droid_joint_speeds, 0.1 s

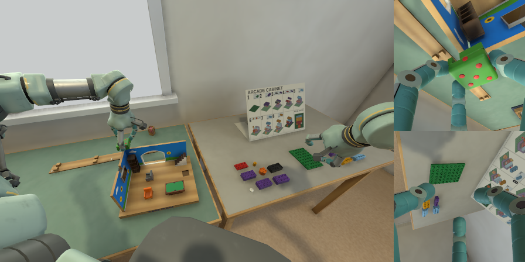R joints 104 54 -99 115 90 -88 76, 580 -279 229, 59 -4 -80, 78 28 56, 49, tips 0 -41 146, 25 15 147, -24 14 147. L joints 127 64 -130 106 -120 108 -148, 433 448 189, -4 22 -98, -87 -48 -7, 41, tips 0 47 147, 15 -12 149, -16 -11 150. Torso joints 304. Base. Camera 106 27 590, 74 24 -63, 31 -95 0

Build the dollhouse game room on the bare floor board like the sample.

[0.00, 0.00, 0.00, 0.01, 0.00, 0.00, 0.01, 0.66, 0.000, 0.000, 0.000, 0.000, 0.000, 0.000, 0.000, 0.000, 0.000, -0.02, 0.01, 0.00, 0.01, -0.01, -0.02, 0.02, 0.82, 0.000, 0.000, 0.000, 0.000, 0.000, 0.000, 0.000, 0.000, 0.000, 0.000, 0.000, 0.000, 0.00]
